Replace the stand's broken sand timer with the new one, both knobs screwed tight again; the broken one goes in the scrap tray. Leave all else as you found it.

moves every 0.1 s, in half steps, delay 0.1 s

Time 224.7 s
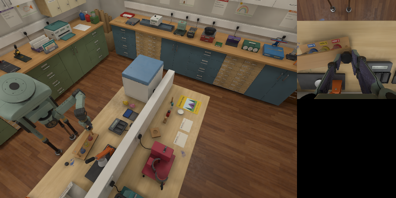C550 R366807418500600500546500589029e329778494

hold
hold
hold
hold
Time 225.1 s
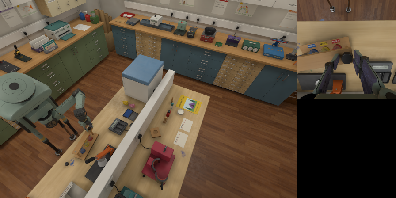C550 R365807417500600500547500588042e329778494

hold
R500492500
R499482497500498500500
R494466487499492496500
R485454471497486490500e490460486
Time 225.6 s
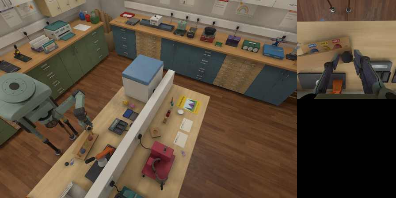C550 R365805417500600500547500589042e329777493

R469456446494480487500e488452481
R454468426491474484500e490452475
R448484413486472484500e493456472
R443496405484470486500e511474464
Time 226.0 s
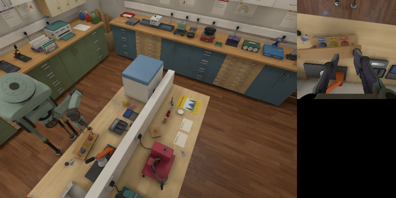C550 R359797407509600497534500594042e328768489

R442506402484470492500e532496452
R442510402482470496500e547512440
R444514403483470500500e552518432
R442520407485470505500e551518423
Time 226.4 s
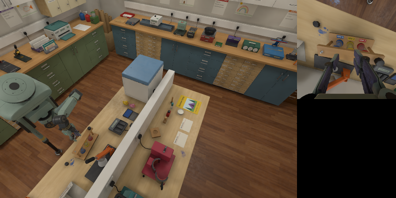C550 R347797387518598489513509599042e333765480

R444528409488472509500e550522414
R445536412491472512500e543518411
R447548417496472516500e540524406
R452558421500470517500e531520409
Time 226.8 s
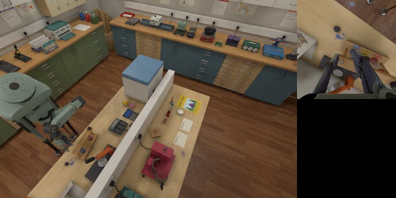C550 R335803368516598485491516598042e343769462

R458572429505470517500e520514416
R465580445509470516500e520530422
R470590459512470515500e526552429
R482590472512474513500
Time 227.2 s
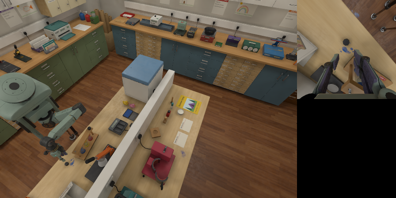C550 R326817353507599492468510594042e348773443

R490568486509480510500
R496542494507488505500
R498520499
hold
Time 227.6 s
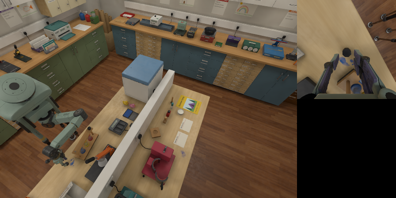C550 R323832349500600500453500588042e351780434

hold
R500498500499500502500
hold
hold
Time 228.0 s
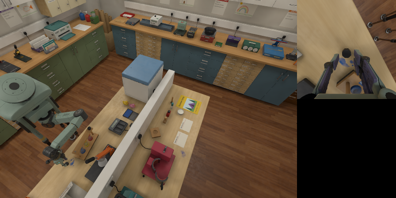C550 R323833349500600500453500588042e351781434

R500506500500498500500
R500512500
R500520500500498500500
R500526500500498500500
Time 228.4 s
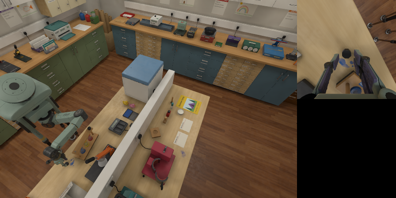C550 R323834349499600500452500588042e352781434

R497528501
R498526499
R500520500
R500512500
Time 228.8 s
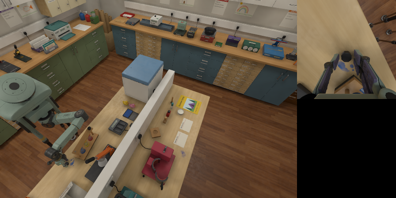C550 R323840349499600500451500587042e352784434

R500506500
R500502500
hold
R500498500500498500482
